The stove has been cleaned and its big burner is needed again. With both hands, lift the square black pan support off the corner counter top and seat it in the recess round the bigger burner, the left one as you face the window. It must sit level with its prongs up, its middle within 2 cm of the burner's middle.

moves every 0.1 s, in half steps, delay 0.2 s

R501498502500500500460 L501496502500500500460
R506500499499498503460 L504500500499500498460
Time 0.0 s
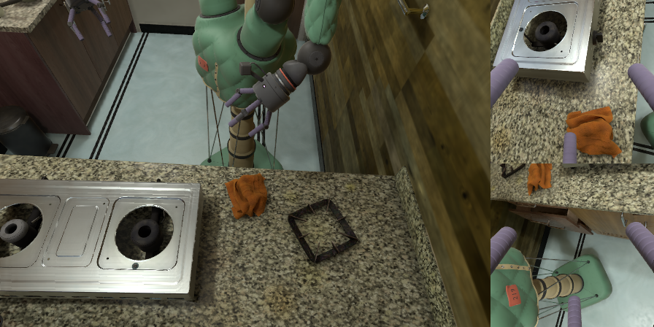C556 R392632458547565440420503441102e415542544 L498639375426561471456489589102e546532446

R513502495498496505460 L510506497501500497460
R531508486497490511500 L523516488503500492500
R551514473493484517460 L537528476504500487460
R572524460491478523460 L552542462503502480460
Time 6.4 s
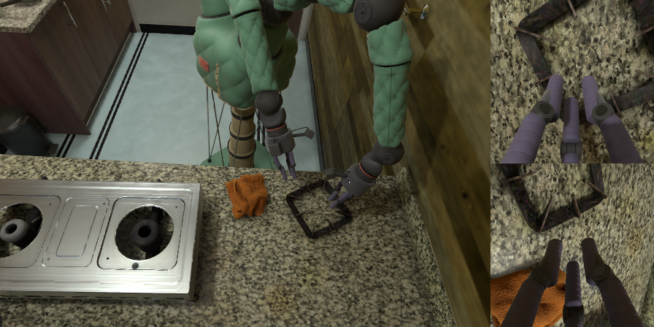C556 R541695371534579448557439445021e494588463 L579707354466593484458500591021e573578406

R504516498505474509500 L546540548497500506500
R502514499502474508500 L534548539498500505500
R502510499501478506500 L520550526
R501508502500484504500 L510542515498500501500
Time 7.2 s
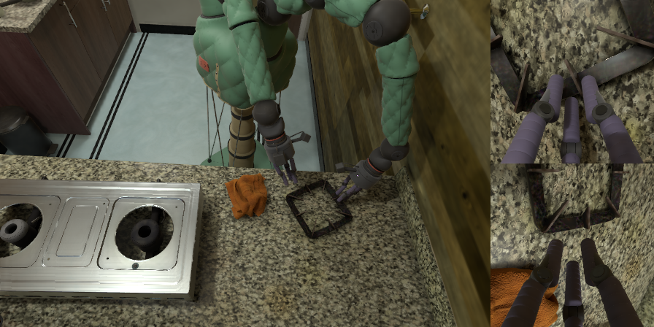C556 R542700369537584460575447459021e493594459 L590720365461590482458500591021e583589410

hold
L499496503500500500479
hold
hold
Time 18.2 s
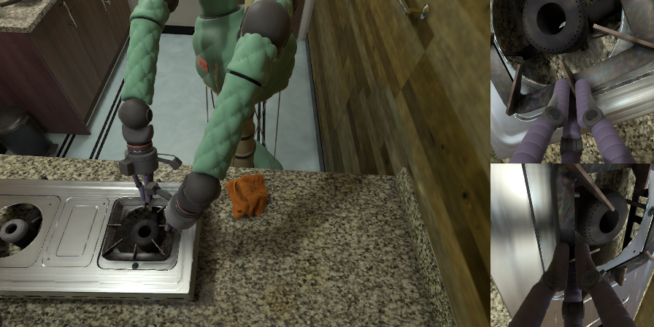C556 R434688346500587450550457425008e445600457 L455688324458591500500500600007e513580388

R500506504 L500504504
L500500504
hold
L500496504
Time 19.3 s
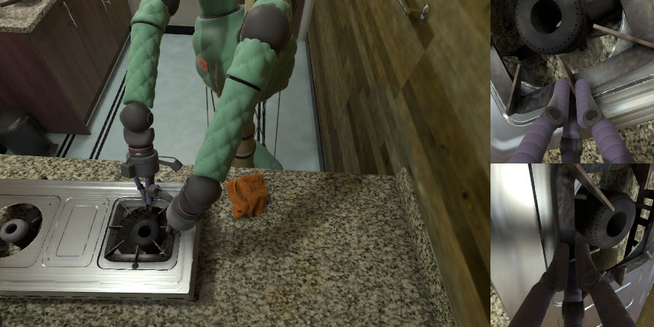C556 R434691346500586450550457425008e445602457 L455691324458591500499500600007e513582388

hold
hold
R501494506 L501492502
R501484506 L502482504
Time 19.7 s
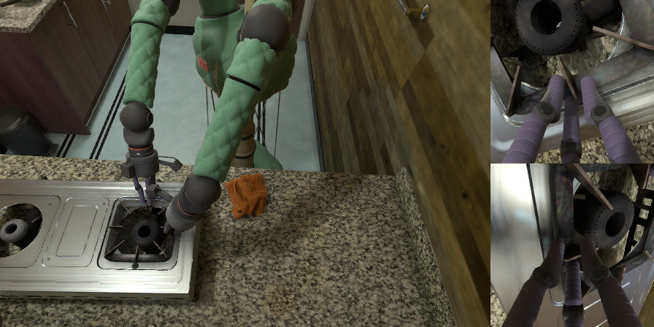C556 R434691346500586450550457425020e445603457 L455691324458591500499500600019e513582388

R500464513 L504460507
R500436522 L509436513
R501416545 L518418527
R504412568 L530412541
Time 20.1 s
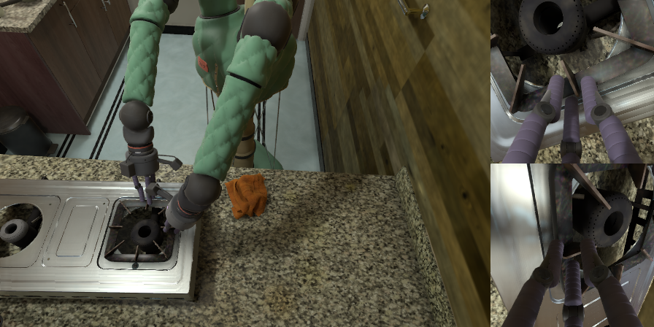C556 R435688346500587450550457425020e445601457 L456688324458591500499500600019e514581388

R503418589500500500540 L541418553500500500540
R505430601502500499540 L549430560500500500540
R503446602502500499540 L549446560500500500540
R502462591502500499540 L544460554500500500540
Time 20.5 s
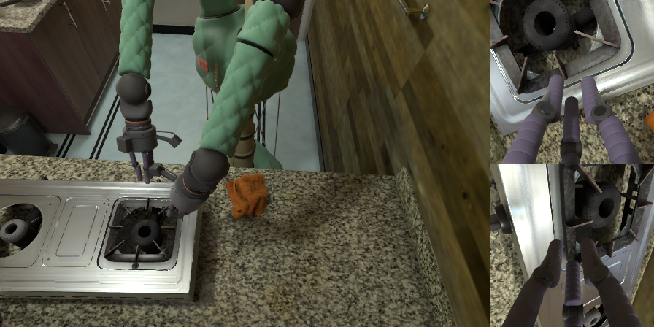C556 R435674358499586449550456425020e442581464 L461674331457590499499501600019e518568394

R502474573500500500540 L535474545500500500540
R502484551500500500537 L524484533502500499530
R501490533 L515488519
hold
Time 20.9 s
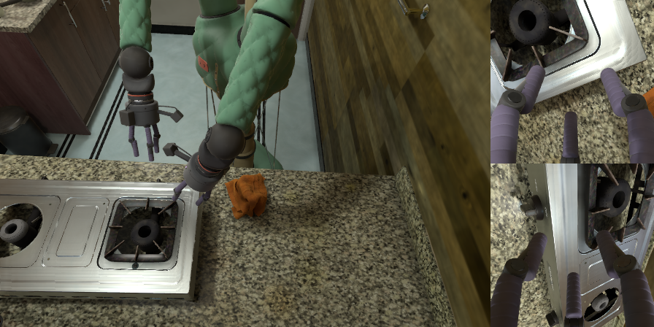C556 R435668372500586449550456425060e440566475 L468668339457590499499501600060e525557401

hold
hold
hold
L500496504
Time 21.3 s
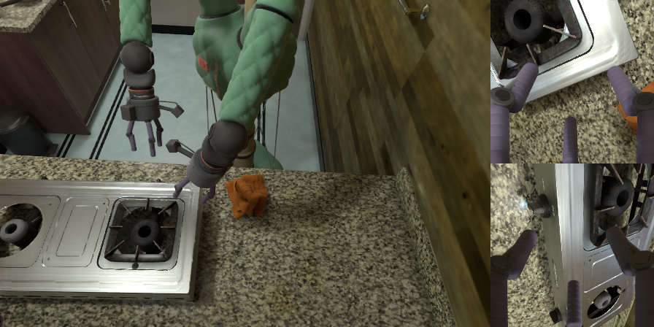C556 R435667375500586450550457425072e439563477 L469667340458591499499500600071e526556402

hold
hold
hold
hold
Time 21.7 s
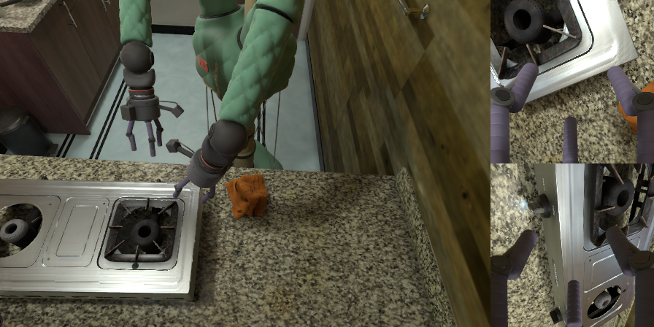C556 R436667375500586450550457425072e439563477 L469667341458591499499500600071e526556402

R499496503
hold
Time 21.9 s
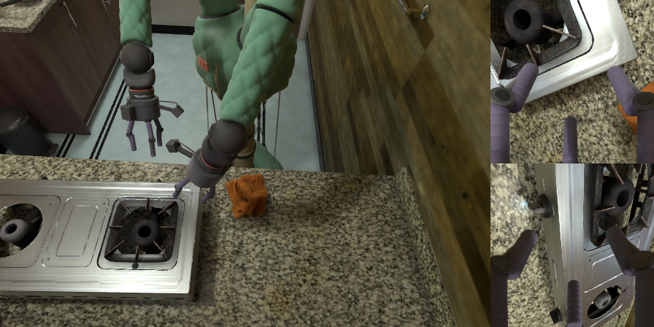C556 R436667375500586450550457425072e439563477 L469667341458591500499500600071e526556402

hold
hold
hold
hold
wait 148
done
